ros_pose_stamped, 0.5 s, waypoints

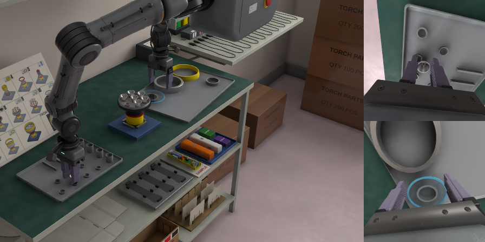R 410 -166 65, -1 0 -100, -100 2 1, 84. L 275 506 32, 0 0 -100, 100 -2 0, 30. Base. Camera -791 1467 1125, 47 -71 -53, -82 -57 4
right_pose: {position: {x: 0.4097, y: -0.1663, z: 0.0654}, orientation: {x: 0.698, y: -0.716, z: -0.004, w: 0.002}}
right_gripper: {position: 0.0837}
left_pose: {position: {x: 0.2750, y: 0.5056, z: 0.0316}, orientation: {x: 0.714, y: 0.700, z: 0.000, w: 0.001}}
left_gripper: {position: 0.0300}
base: {forward: 0.0000, left: 0.0000, turn_left: 0.000}

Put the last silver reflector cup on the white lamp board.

right_pose: {position: {x: 0.4095, y: -0.1666, z: 0.0657}, orientation: {x: 0.698, y: -0.716, z: -0.004, w: 0.002}}
left_pose: {position: {x: 0.2760, y: 0.4979, z: 0.0608}, orientation: {x: 0.714, y: 0.700, z: 0.000, w: 0.001}}
left_gripper: {position: 0.0277}
